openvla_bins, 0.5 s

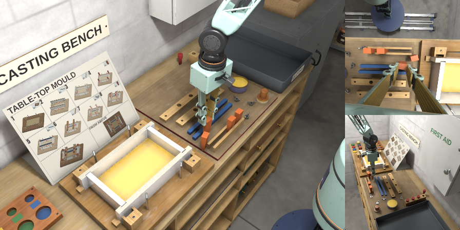R 124 5 1244, -1 71 70, -74 47 -49, 28. Camera 996, 0 -72 -70

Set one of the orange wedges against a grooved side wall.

58 102 87 126 129 124 33
